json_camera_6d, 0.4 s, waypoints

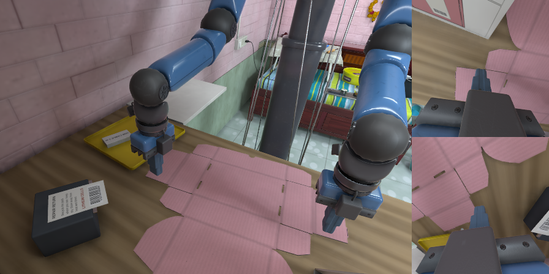R -127 81 599, -6 81 59, -59 44 -67, 0. L 258 182 490, -3 82 58, -93 -23 28, 0. Base. Camera 1300, 5 -81 -58
{"right": {"position": [-0.127, 0.081, 0.599], "rotation": [0.805, 0.389, -0.447, -0.590, 0.445, -0.674], "gripper": 0.000}, "left": {"position": [0.258, 0.182, 0.490], "rotation": [-0.361, 0.532, -0.766, -0.932, -0.231, 0.279], "gripper": 0.000}, "base": [0.000, 0.000, 0.000]}

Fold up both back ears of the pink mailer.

{"right": {"position": [-0.129, 0.105, 0.617], "rotation": [0.805, 0.390, -0.447, -0.590, 0.446, -0.673], "gripper": 0.000}, "left": {"position": [0.256, 0.206, 0.508], "rotation": [-0.361, 0.532, -0.766, -0.932, -0.230, 0.280], "gripper": 0.000}, "base": [0.000, 0.000, 0.000]}
